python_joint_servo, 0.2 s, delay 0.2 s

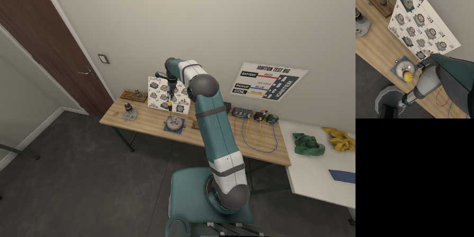R joints -21 47 65 68 32, 607 239 334, -59 12 -80, 78 -16 -61, 72, tips 15 -12 123, 16 106 124, 6 43 74. Torso joints 833. Base. Head 1 54. Camera 13 174 925, 59 1 -81, 2 -100 0
arm.servo_j([-0.360, 0.829, 1.128, 1.190, 0.557])
arm.gripper.move(0.072)
arm.move_thumb(0.015, -0.012, 0.123)
arm.move_index(0.016, 0.106, 0.124)
arm.move_middle(0.006, 0.043, 0.074)
torso.move(0.833)
base.move(0.000, 0.000, 0.000)
head.move(0.017, 0.943)

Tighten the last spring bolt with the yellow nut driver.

arm.servo_j([-0.367, 0.770, 1.233, 1.063, 0.499])
arm.gripper.move(0.048)
arm.move_thumb(0.015, 0.006, 0.125)
arm.move_index(0.016, 0.093, 0.126)
arm.move_middle(0.006, 0.044, 0.074)
head.move(0.015, 0.941)
